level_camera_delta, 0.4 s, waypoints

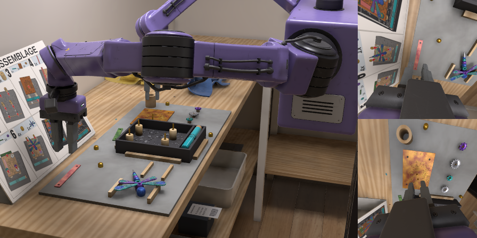R -74 509 1507, 0 100 0, 100 0 3, 18. L -259 510 1129, -1 100 0, 97 1 -25, 25. Base. Camera 597, 0 36 93, 100 -1 0

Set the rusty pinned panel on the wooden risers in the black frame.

R500564500 L500500500 B500500500
